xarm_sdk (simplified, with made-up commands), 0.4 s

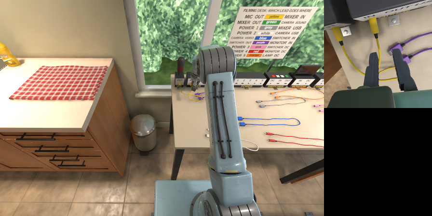R 736 -15 892, 34 0 -94, -1 -100 0, 23. Base. Head 0 49. Camera 18 186 1468, 66 0 -75, 0 -100 0
arm.set_servo_cartesian([736.2, -14.5, 892.4, 180.0, -19.9, -0.5])
arm.set_gripper_position(267)
base.move(0.0, 0.0, 0.0)
head.move(0.1, 48.8)

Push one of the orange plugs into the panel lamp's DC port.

arm.set_servo_cartesian([736.3, -15.1, 892.4, 180.1, -19.9, -0.6])
base.move(0.1, -51.2, 0.0)
head.move(0.0, 48.8)
